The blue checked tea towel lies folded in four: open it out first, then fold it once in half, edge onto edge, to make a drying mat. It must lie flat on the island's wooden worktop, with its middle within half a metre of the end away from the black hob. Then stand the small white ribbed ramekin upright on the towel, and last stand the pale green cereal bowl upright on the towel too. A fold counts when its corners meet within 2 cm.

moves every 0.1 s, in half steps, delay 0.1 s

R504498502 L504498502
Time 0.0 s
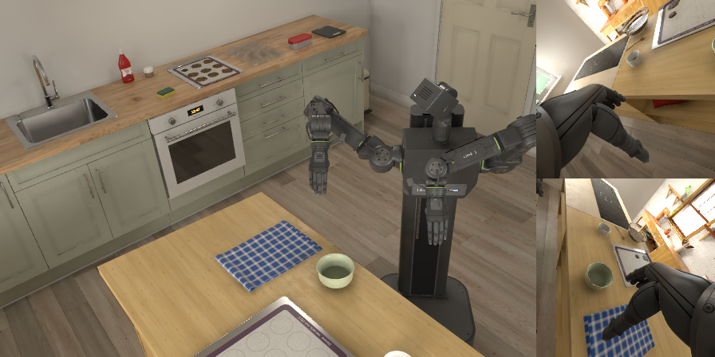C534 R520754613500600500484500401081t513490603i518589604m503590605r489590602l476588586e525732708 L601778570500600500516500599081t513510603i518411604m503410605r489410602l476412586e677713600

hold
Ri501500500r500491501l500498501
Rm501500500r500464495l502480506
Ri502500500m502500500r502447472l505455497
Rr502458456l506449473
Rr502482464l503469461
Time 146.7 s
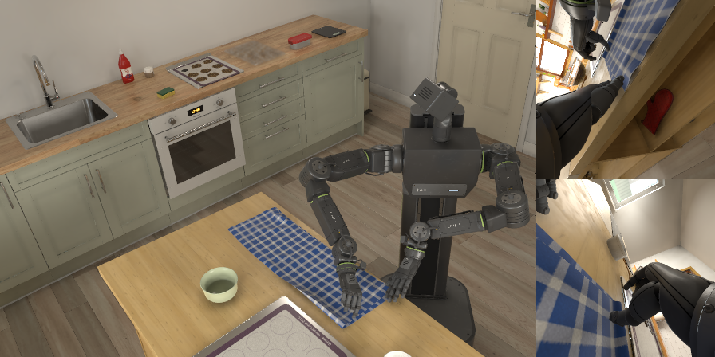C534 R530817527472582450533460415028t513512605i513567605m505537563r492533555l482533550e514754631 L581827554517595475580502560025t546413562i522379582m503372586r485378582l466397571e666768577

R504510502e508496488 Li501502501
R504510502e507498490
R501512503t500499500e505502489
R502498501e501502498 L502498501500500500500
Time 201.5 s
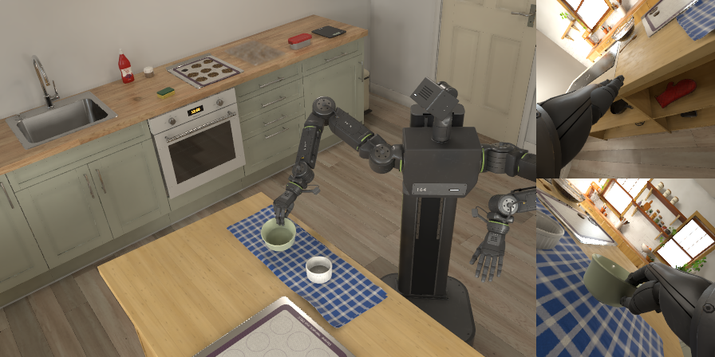C534 R482805629476593471441462429000t509539602i521548604m509553606r492536547l482535543e531741722 L638800548495600492549509587025t546413562i523379581m503372586r485378582l466397571e726759589

R521516524
Rt512525485i497488495
hold
hold
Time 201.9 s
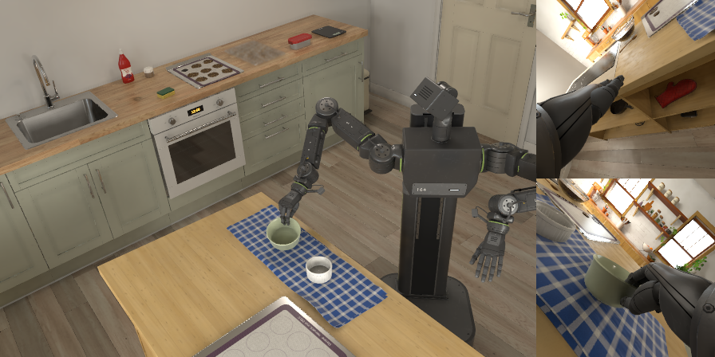C534 R486809634476593471441462428000t509539602i520548604m507554606r492536547l482535543e535744726 L638800548495600492549509587025t546413562i523379581m503372586r485378582l466397571e726759589

hold
R500500504490500502500i497485494m498480488
R497502505483500503500
R493506505473500504500
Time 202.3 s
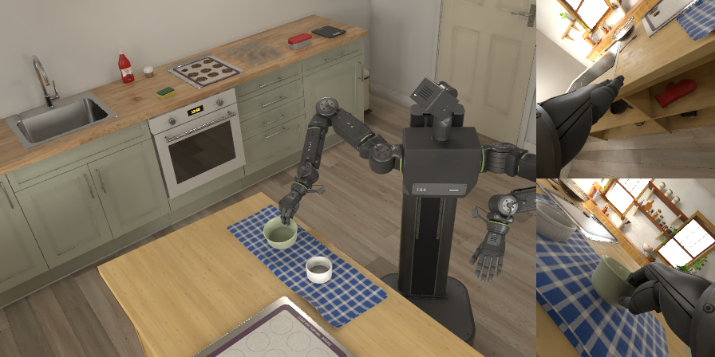C534 R486809634476593471441462428000t512538603i521550605m506552606r492536547l482535543e535745727 L638800548495600492549509587025t546413562i523379581m503372586r485378582l466397571e726759589

R492510507468500506500
R491514504466500505500i496483492
R494518504470500505500
R495520502478500504500
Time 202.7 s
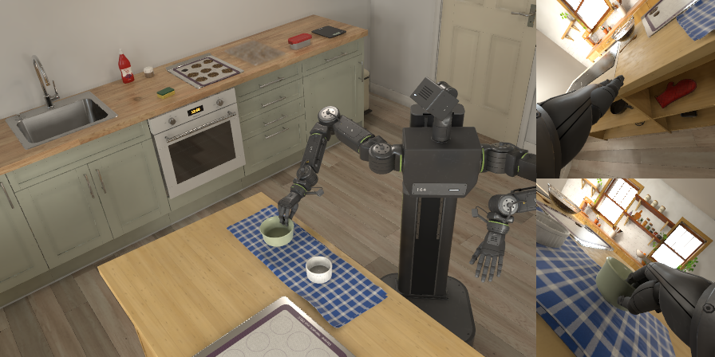C534 R485811634474586457442450435001t513537603i521551605m504551605r492536547l482535543e538760733 L638800548495600492549509587025t546413562i523379581m503372586r485378582l466397571e726759589

R497520501
R497516501
R498510504
hold
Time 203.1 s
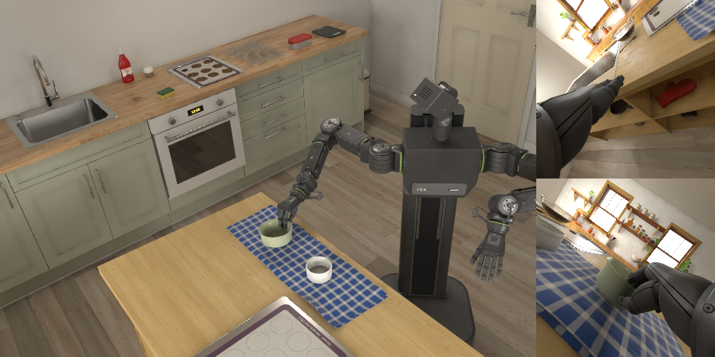C534 R483814634473582449443444440001t513537603i521550605m504550605r492536547l482535543e541772735 L638800548495600492549509587025t546413562i523379581m503372586r485378582l466397571e726759589

R501500503
hold
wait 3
R504498502500500500500
R502498501502500501500
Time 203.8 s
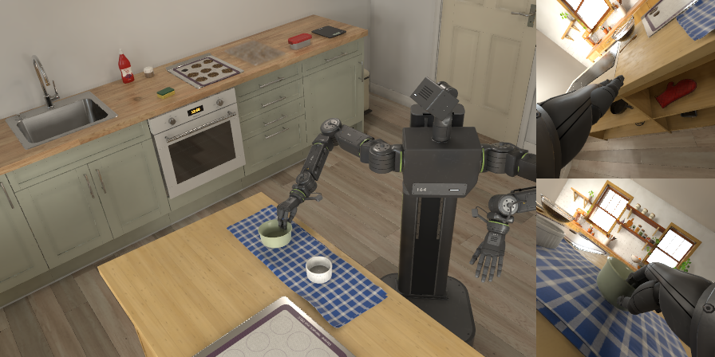C534 R483815634472582449443444440001t513537603i521550605m504550605r492536547l482535543e541773735 L638800548495600492549509587025t546413562i523379581m503372586r485378582l466397571e726759589

R502498501506500501500
R502500501509500500500
R502500501509500500500
R502500501507500499500
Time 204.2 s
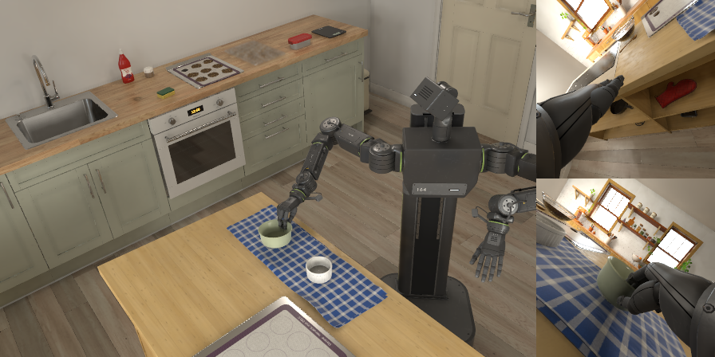C534 R483815634472583451443445439001t514537603i521550605m504550605r492536547l482535543e540771735 L638800548495600492549509587025t546413562i523379581m503372586r485378582l466397571e726759589

R502498501504500500500t507526485m500483490e495494497
Re504514502
Re509532505
R501500503t505522488i497485493m500485491e514546507
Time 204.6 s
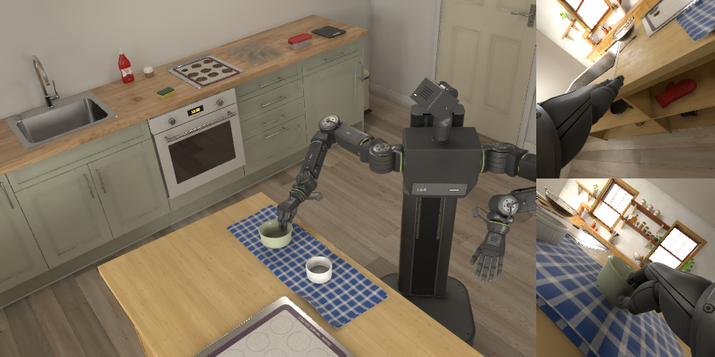C534 R483815634473585454443447437001t514537603i521550605m504550605r492536547l482535543e539769734 L639800548495600492549509587025t546413562i523379581m503372586r485378582l466397571e726759589

R501502503503500499500t502510496i498494498m500493497e509532505
Rt501500500i500501500m501500500e503518499
Rt501500500m502501500
Rt501499500i501502500m501502500
